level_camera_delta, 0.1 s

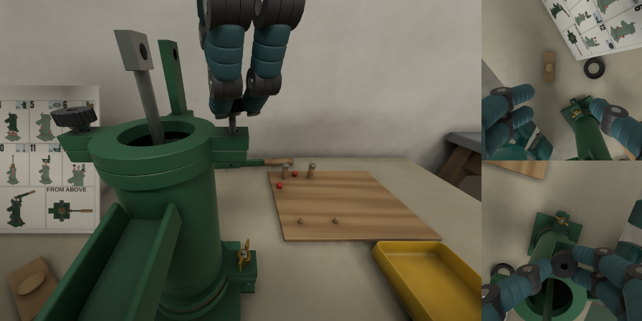R -8 20 141, 3 100 -2, 33 -3 -94, 16, tips 0 -16 145, 12 18 146, -12 16 146. L -334 -64 196, 0 100 0, 57 0 82, 52, tips 0 35 145, 12 -33 146, -12 -35 146. Base. Head 0 30. Camera 309, 0 50 87, 100 0 0

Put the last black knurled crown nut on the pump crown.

R500504500500500500485t500511496i500489496m500493498 L500500500500500500499t500500500i500499500m500500500
